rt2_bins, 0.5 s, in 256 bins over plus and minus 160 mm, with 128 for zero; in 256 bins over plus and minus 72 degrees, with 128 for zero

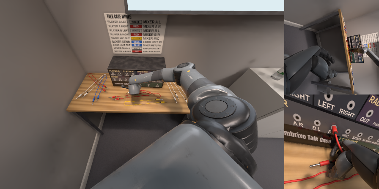R 633 -275 808, 27 15 -95, 54 -84 2, 12, tips 17 26 108, 26 66 109, 6 44 75, -13 40 67. L 85 146 786, 21 -96 19, -87 -9 49, 24, tips 16 -27 124, 25 -67 125, 6 -67 125, -14 -67 121. Base. Head -32 52. Camera 113 -40 1490, 52 -33 -79, -54 -84 0

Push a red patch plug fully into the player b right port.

0 128 128 118 128 128 128 223 128 128 128 128 128 128 128 128 128 128 128 128 128 128 128 128 128 128 192 128 128 128 128 128 128 128 128 128 128 128 128 128 128 128 128 128
